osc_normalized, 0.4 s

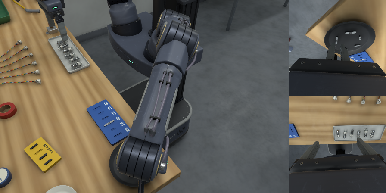R 445 5 991, 0 0 -100, 0 -100 0, 110. L 451 543 840, -31 -31 -90, 71 -70 0, 15. Camera 632 780 1431, -41 -54 -74, -80 60 0

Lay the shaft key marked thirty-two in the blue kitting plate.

[0.000, 0.000, 0.000, 0.000, 0.000, 0.000, -1.00, -0.004, 0.028, -0.018, -0.011, 0.004, 0.034, 0.73]
